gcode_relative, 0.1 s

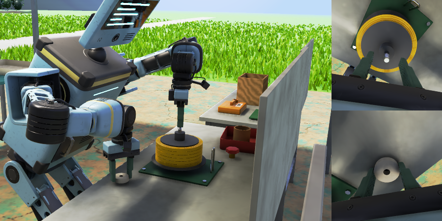R 346 -185 825, -1 0 -100, -57 -82 1, 48. L 469 24 977, 0 0 -100, 34 -94 0, 54. Base. Camera 945 -1221 1361, -38 89 -25, 92 40 3

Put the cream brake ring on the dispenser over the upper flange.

T1 G91 G1 X5.0 Y8.6 Z22.3 A0.0 B0.0 C0.0 S38.3
T2 G91 G1 X7.7 Y9.7 Z6.7 A-0.1 B0.1 C-0.2 S65.4
